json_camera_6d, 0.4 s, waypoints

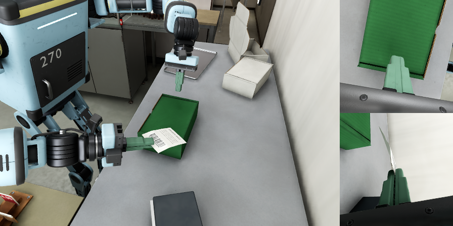R -56 80 574, 94 -2 35, 20 -78 -59, 0. L 33 -94 797, -10 91 39, -95 -21 24, 0. Base. Camera 600, 1 -76 -65
{"right": {"position": [-0.056, 0.080, 0.574], "rotation": [-0.285, -0.619, 0.732, 0.199, -0.785, -0.587], "gripper": 0.000}, "left": {"position": [0.033, -0.094, 0.797], "rotation": [-0.300, 0.350, -0.887, -0.949, -0.207, 0.239], "gripper": 0.000}, "base": [0.000, 0.000, 0.000]}

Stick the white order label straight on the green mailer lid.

{"right": {"position": [-0.030, 0.013, 0.660], "rotation": [-0.668, -0.484, 0.566, 0.156, -0.834, -0.529], "gripper": 0.000}, "left": {"position": [0.032, -0.094, 0.797], "rotation": [-0.300, 0.350, -0.887, -0.949, -0.207, 0.239], "gripper": 0.000}, "base": [0.000, 0.000, 0.000]}
